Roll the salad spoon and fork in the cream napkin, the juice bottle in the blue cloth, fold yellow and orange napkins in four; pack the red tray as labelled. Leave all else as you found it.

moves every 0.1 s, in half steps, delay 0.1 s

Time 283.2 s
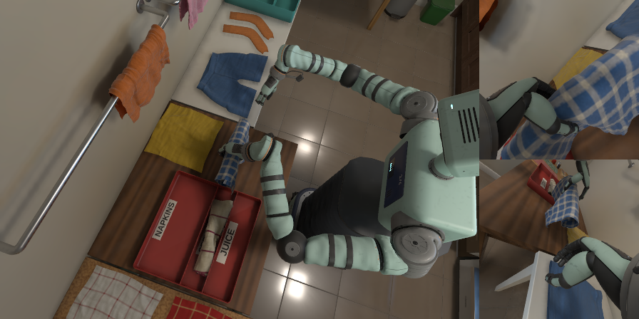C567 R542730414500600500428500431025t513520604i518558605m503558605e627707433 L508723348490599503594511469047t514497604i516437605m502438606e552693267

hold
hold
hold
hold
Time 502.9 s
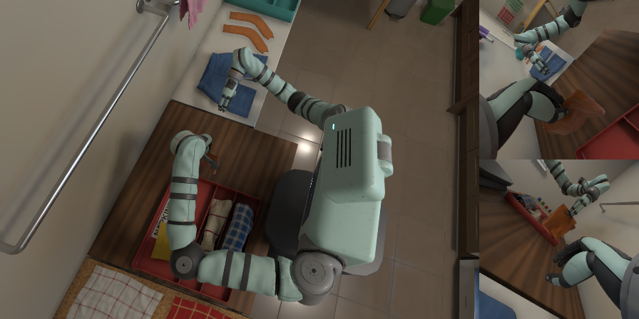C567 R501732404480592465459460418023t513522604i517557605m503557606e578728411 L485709343496599488470487406000t513467604i518454604m503454604e481679256

L484498456489502505500
L482498455488500504500
L483498453485500505500
L483500453485500505500
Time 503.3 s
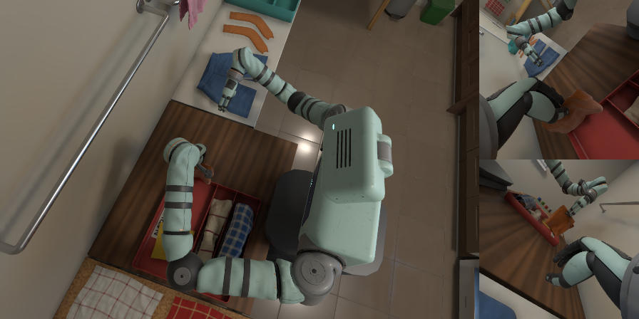C567 R501732404480592465459460418023t513522604i517557605m503557606e578728411 L480709332493597478470477407000t513467604i518454604m503454604e480676250

L483502453485500505500
L485504454485500505500
L485504454484500506500
L486504455484500506500
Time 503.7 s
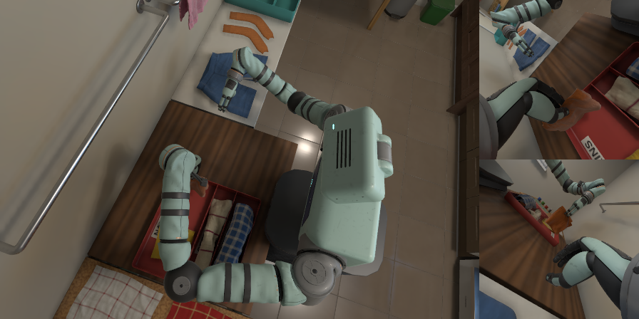C567 R501732404480592465459460418023t513522604i517557605m503557606e578728411 L476710322489594467471466411000t513467604i518454604m503454604e480673245

L489504459485500505500
L489504462486500503500
L489506462488500504500
L489508462491500503500
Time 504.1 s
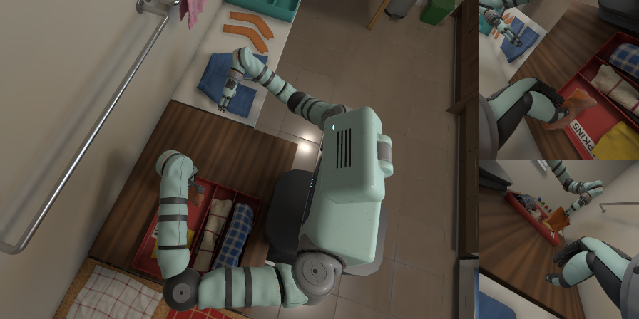C567 R501732404480592465459460418023t513522604i517557605m503557606e578728411 L473712314487590458472456415000t513467604i518454604m503454604e480670241

L490510465491500503500
L491510466489500502500e500508488
L492510468489500502500
L492510468491500503500
